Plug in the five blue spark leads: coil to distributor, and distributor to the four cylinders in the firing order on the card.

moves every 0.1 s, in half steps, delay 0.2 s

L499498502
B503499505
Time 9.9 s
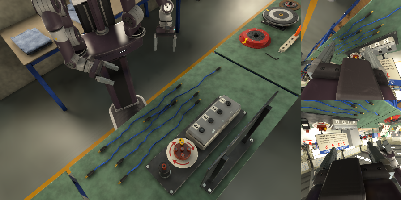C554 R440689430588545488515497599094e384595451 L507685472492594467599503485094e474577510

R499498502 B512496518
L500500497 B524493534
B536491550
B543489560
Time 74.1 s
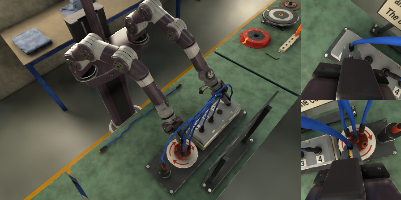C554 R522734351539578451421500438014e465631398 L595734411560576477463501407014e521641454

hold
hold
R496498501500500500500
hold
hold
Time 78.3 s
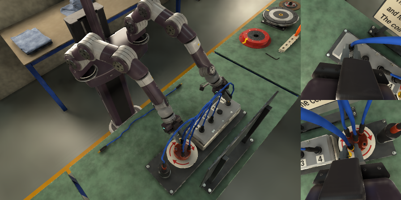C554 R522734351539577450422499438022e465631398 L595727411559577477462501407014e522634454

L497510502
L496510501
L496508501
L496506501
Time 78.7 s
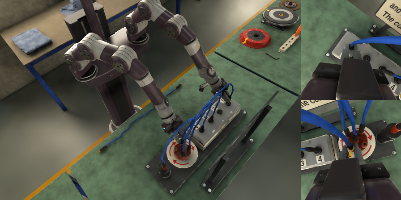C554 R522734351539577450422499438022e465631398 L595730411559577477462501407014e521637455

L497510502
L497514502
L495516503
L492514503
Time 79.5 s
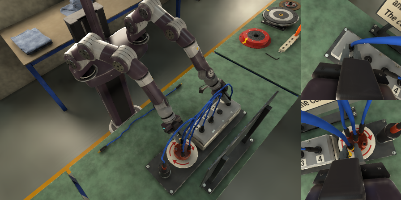C554 R522734351539577450422499438022e465631398 L595732411561576476463501407014e521640455

L492526503
L493528504
hold
hold
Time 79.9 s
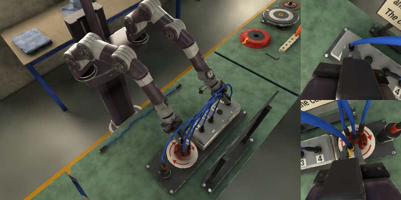C554 R522734351539577450422499438022e465632398 L595733411561576477463501407014e521642455

L492506503
L492494503
L492490503
hold
hold
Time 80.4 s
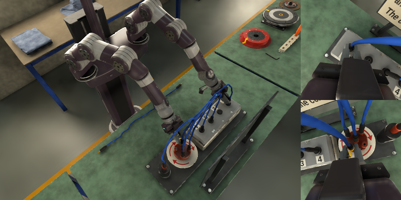C554 R522735351539577450422499438022e465632398 L595734411560577477463501407014e521641454

hold
hold
L496496501
hold
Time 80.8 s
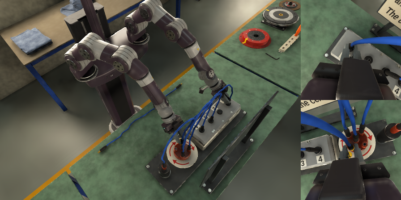C554 R522734351539577450422499438022e465631399 L595734411559577477462501407014e521641455

hold
hold
L494496502500500500510
L494496502499500498508
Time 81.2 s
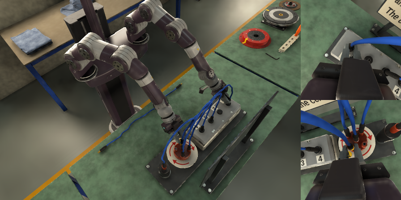C554 R522734351539577450422499438022e465631398 L595734411559577477462501407014e522641454

R495496503 L495496503500500500500
R483486514502500503500 L480484510503502505500
R466476529503498508500 L458472520507502507500
R455472534491490515500 L446468528522504500500
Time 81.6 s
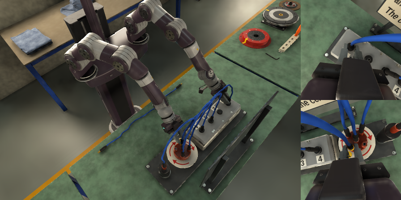C554 R522734351539578450422499438022e465630399 L594733411559577477462501407022e521638455

R449476531475482524500 L446474530537508490500
R445486526465478530500 L449482528545512485500
R446490520461476535500 L455488527548512483500
R444492517462474537500 L456492528551514483500
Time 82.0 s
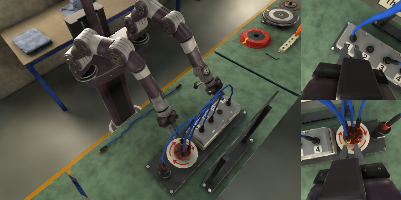C554 R514729357534577447427487433022e463623403 L586728416559580486459514410022e517630453

R439494516466474539500 L454492532552516485500
R429494515469474544500 L450492537553518490500
R422496515473474546500 L446494542552518492500
R415500512479476549500 L446498545551520498500
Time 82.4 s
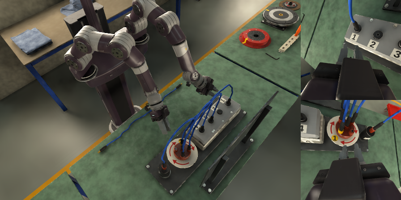C554 R503727361527569433448452429022e464622409 L577726422567574506453549426022e511627447

R410502508483478551536 L444500546552522502536
R403504505489478553500 L445504548551522505500
R398506504493480555500 L444506550550522508500
R393510500497482557500 L442510554551524512500
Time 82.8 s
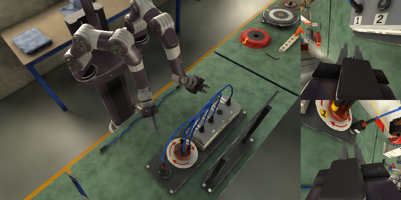C554 R486727363517566427483429432037e463621411 L565725430570568522445571457034e505626444

R389512498501484557500 L442512557551524517500
R388516496504486554500 L443514556550524518500
R387518495506490553500 L444518558551524519500
R387522492509492551500 L448522555549524521500
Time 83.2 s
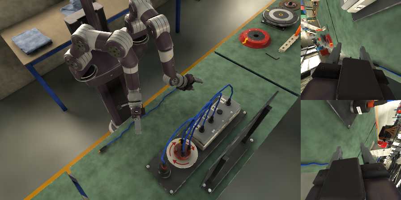C554 R464729364501568427522428434058e462620408 L554727441569564533434575495058e501626441

R389524491513494549500 L449524554547524522500
R393526489516496547500 L451526553547524524500
R395528489517498544500 L454530554547524524500
R400532489520500542500 L458532549547524524500
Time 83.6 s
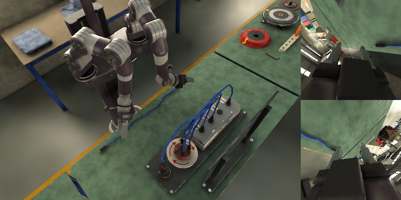C554 R438734361478570432553450431058e458626395 L541733453566561544425556536058e497631437

R404536488521500539500e478546429 L461536547547524524500e491524489
R414544489522496538500 L465542542545522526500e492556477
R425548491526492536500 L470550538544522527500
R448546493524492525500 L480548527530514524500
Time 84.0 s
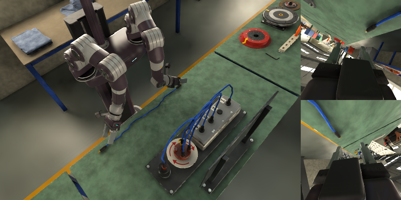C554 R420740359460570441563474427058e454632385 L533739462564557551426528561058e494638434

R472538497516496514500 L488538515512504518500
R488524500509498506500 L495524508502500511500
hold
hold
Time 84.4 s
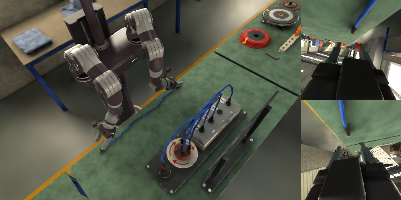C554 R409750357450570450570498428058e449642375 L529749467560556557431501572058e494648431

hold
R498498501
hold
L501500502
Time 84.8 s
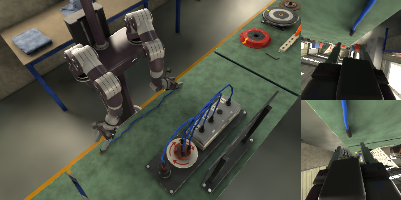C554 R409751357449571451570500428058e449643374 L529750468559557557431500572058e495649431

R501498502
L501500502
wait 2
R499512503498502501469 L504510507500500500469
R497524502 L508520512500502500500
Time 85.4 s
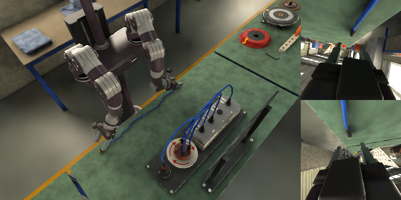C554 R409751357449571451570500428058e449643374 L529750468559557557431500572058e495649431

R498530501497502502500 L509528511
R498530501497502502500 L507532507498504501500
R499528503497502502500 L503530505
R499522503 L501526504
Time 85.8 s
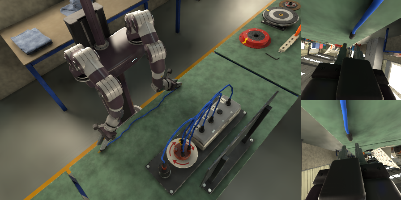C554 R408756357448569450569500428027e449648374 L530754469559557557431500572027e497653432

R499518503 L499520503
R498516501 L498516501
R498512501 L498512501
R499506503 L498508501
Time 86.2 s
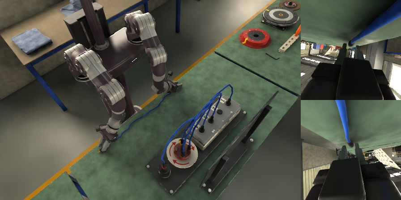C554 R408761357447568450568500427027e450654375 L531760469560557556432500573027e497659432

R499502503 L499502503
hold
R499500503502500499473 L499500503500500500473
hold
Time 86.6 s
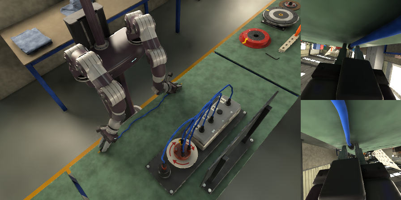C554 R408763357447568450568500427027e450656375 L531762469560557556432500573027e497661432

hold
R502500499
hold
hold
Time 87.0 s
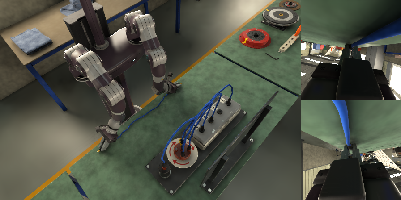C554 R408763357447568450568500427014e450656375 L531762469560557556432500573014e497661432

hold
R506478498492502495500 L502478499494498494500
R511452495483506489500 L507452496490492488500
R520432494474516479500 L516434487478484481500
R534426490468524466500 L524428482466476474500
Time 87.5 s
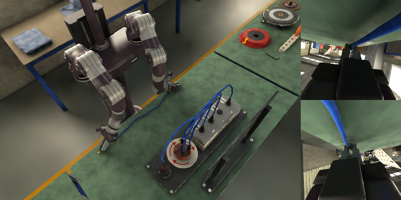C554 R409760356448568449567496426014e450655375 L531759469561557555431504573014e497659432

R545426485468526459500 L534430475460470471500
R552432481469524456500 L542436473457468471500
R556440480469522456500 L548442467457468471500
R560446478471520455500 L549448466455470472500
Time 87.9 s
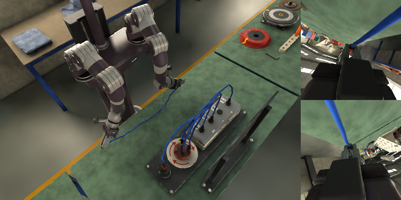C554 R417745354456569442550464421015e451640379 L537744465562559552423533554014e499644435

R561450477472520454500 L551452465455470472500
R563452476475522450500 L551454462454470473500
R567456475476522449500 L549458458454472473500
R567460475479520449500 L550462456452474474500
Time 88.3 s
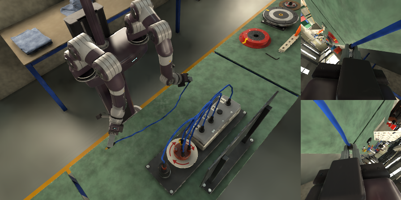C554 R432733348472568432515433427015e451625386 L550733456564562546425565516014e504630441

R573464481482518447500 L549466454451474477500
R578468485484518446500 L548470452449474481500
R583472492488516445500 L546474453447474484500
R589474497493516445500 L544474450445474488500
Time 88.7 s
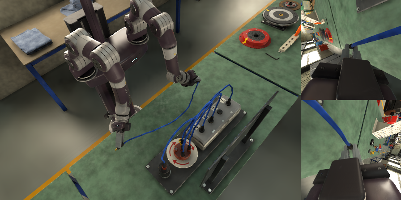C554 R445727344485566427482425436015e450620390 L559727448566564538437576482014e505626444

R589478504500514445500e509484521 L533478448446476494500
R589480509505514445500e508484516 L522480443443478501500
R590484513513516446500 L513486439443482508500
R590488518519516449500 L504488436443484515500
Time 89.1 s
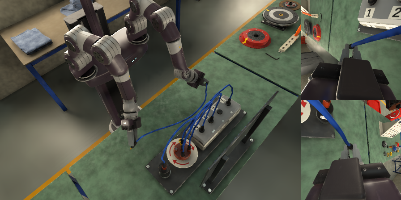C554 R464722344502566425446438443015e452616395 L568722436566572524450565442014e507622448

R592492524526514452500 L494490432445486522500
R594496527533512455500 L488494429445490526500
R599498524532508460500 L494500425451494524500
R601504513526504466500 L509506422458496520500
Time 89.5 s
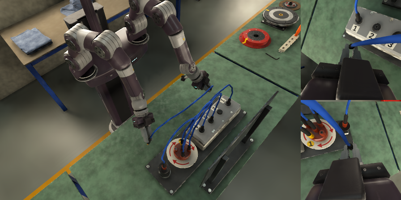C554 R484720348518573434422470445015e453613399 L569720422555583500454530416014e508617452

R602516491514500474500 L535518418469498508500
R596524471500498481500 L555526419480502494500
R571524466494498487500 L551526436486502490500
R541516471493498490500 L535518458492502491500
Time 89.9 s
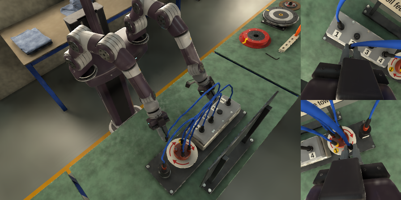C554 R505723348532577444416496446015e456616399 L574723406548585479456502410014e513620451

R514506484 L515506483
hold
hold
R497500502500500500500 L496500501
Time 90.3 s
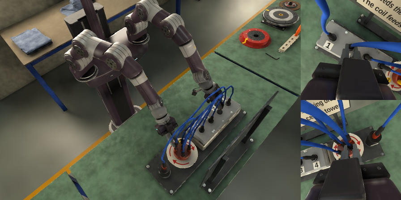C554 R514726343537573442416499445015e460625397 L581726398551582474455500411014e516630447

hold
hold
R497498499
hold
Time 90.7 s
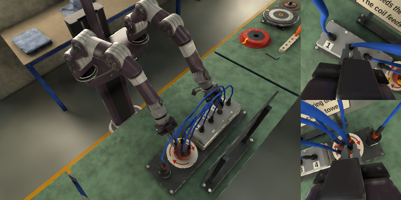C554 R514726343537573442416499445015e460626397 L581726398551582474455500411014e516630447

R497500502 L497500502
R499506503 L496506501
R499510503 L494510499
R498510501 L496510501
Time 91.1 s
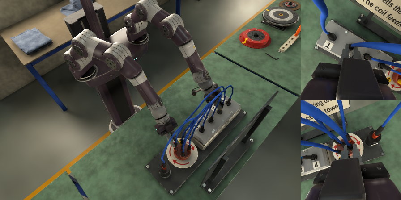C554 R514726343537573442416499445015e460626397 L581726398551582474455500411014e516630447

R498510501 L497510502
R498510501 L497510502
R497510502 L498508501
R497510502 L498508501
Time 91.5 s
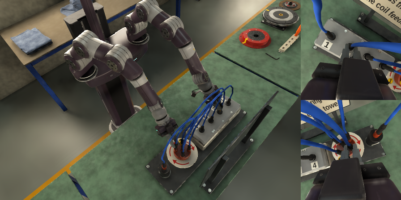C554 R514729343537573442416499445015e460628396 L580729398551582474455500411014e516633447

R496510501 L497510502
R498510501 L497510502
R497510502 L497512502
R497514502 L497516502
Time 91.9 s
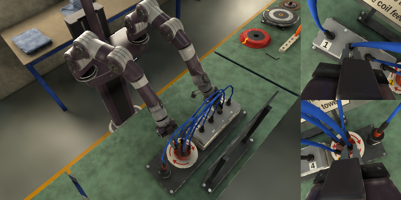C554 R514731343537572442416499445015e461630396 L581731397552582474455500411014e516635447

R497518502 L497518502
R497516502 L497516502
R497518502e508512495 L497520502
R497522502e507514493 L497524502
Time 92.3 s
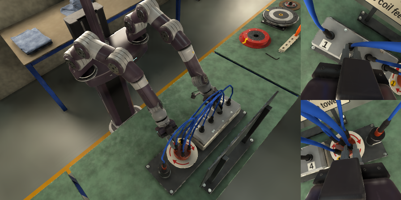C554 R514733343538572441416499445015e461632396 L581733397552581474455500411014e516638447

R498526501e506516494 L497526502
R498528501e504514495 L497528502
hold
R500502500503500501500 L503502498500500500500
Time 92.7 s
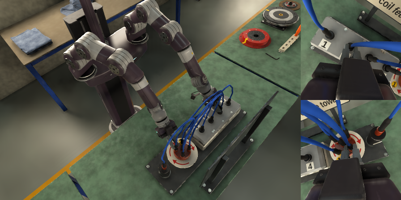C554 R514734343538571441416499446015e462634396 L581734397553581474455500411014e516640447

hold
hold
hold
hold
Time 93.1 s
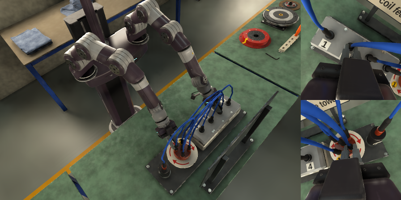C554 R514734343537572441416499446015e462633396 L581734397553581474455501411014e516639447

hold
hold
R497498502502500503500 L502498499
R497496502 L502494499
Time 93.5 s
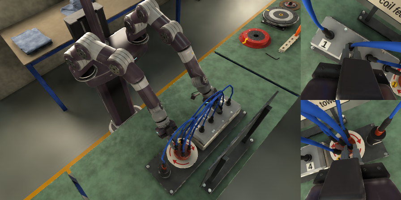C554 R514734343538572441416499446015e462633396 L581734397553581474455500411014e516639447

R497494502 L502492499
hold
hold
hold
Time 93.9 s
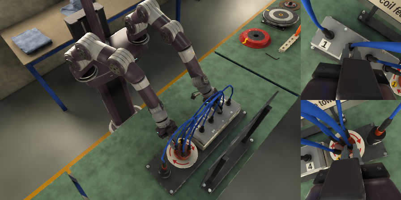C554 R514734343536573442416499446015e462632396 L581734397552581474455500411014e516638447

hold
hold
L501490497
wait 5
R497498502 L497496502500500500500
hold
hold
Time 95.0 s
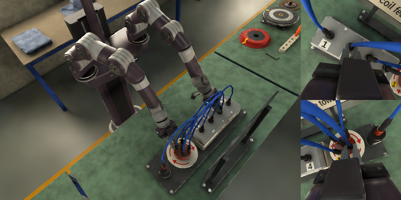C554 R514734343536573442416498446015e462632396 L581734397552581474455501411014e516638447

hold
L497498502
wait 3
R498498501500500500510 L497498502500500500510
R498498501500500500508 L497498502500500500508
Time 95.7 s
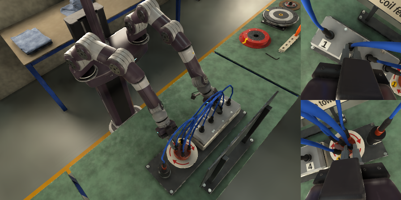C554 R514734343536573442416499446015e462632396 L581734397552581474455501411014e516638447

hold
hold
R495494503 L497494502
R484480515 L488476510499500498500
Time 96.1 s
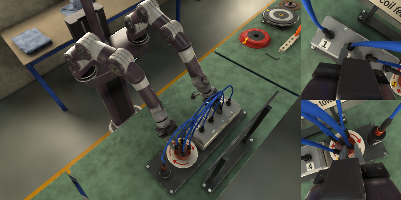C554 R514734343536573442416498446023e462632396 L581734397552582474455501411022e516638447

R472468530500502500500 L477460520498498497500
R460462538499510498500 L470454534499490498500
R452466536500520500540 L467460545500480500540
R448472534500530500540 L467470552500470500540
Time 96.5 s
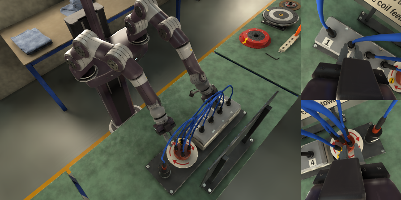C554 R511730347536573441415499447023e460628398 L578729400553581474456500410022e513635449

R445476533500534500530 L469476558500466500536
R441478534500534500500 L469478563501466502500
R438480533501532502500 L470480565501468502500
R440484532501526502500 L469484563503474501500
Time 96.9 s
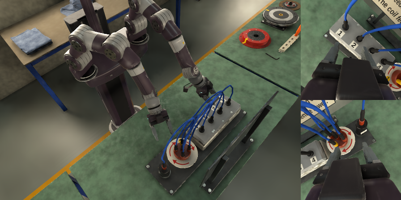C554 R500724354524572435406499465071e459620404 L571722411558580485476500403070e506628454

R446486530500518500500 L472488559502482499500
R458490523500512500500 L477490546502490499500
R468492516 L484492534
R481496508 L491498520501498502500
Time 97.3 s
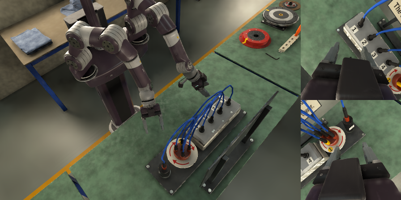C554 R487720361512573432402500481071e457614410 L565719424559580495492500400070e500622461

hold
hold
hold
hold
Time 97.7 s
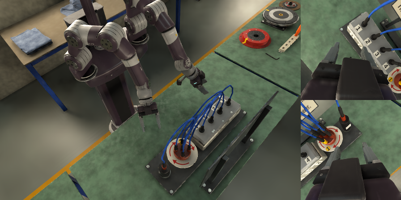C554 R485720362512573432402499482071e456613410 L564719426559581496493500400070e499621462

hold
R497496502 L494496502
R497498502 L494496502
hold
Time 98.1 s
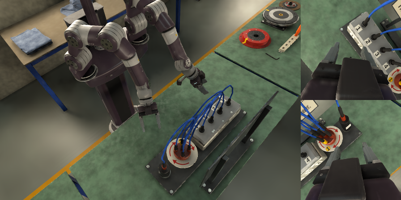C554 R485720362511573432402499482071e456613411 L564719427559581496493500400070e499621462

hold
hold
hold
hold
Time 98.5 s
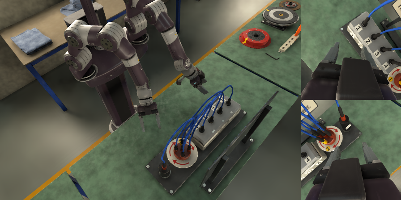C554 R485720362511573432402499482071e456613411 L564719427559581496493500400070e499621462

hold
hold
hold
hold
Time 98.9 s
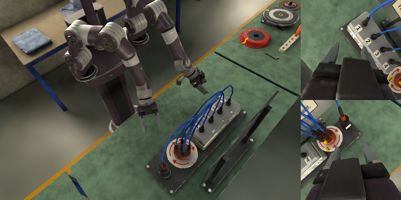C554 R485720362511573432402499482071e456613411 L564719427559581496493500400070e499621462

done
